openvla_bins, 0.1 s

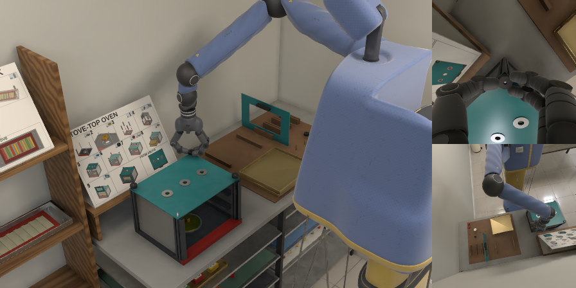R -103 37 2212, 3 84 54, 100 0 -5, 15, tips 0 -19 158, 15 19 160, -15 18 160. Base. Camera 1440, -2 -84 -54

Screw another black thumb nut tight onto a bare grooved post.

128 128 128 129 161 150 1 128 128 128 128 128 128 128 128 128 128 128 128
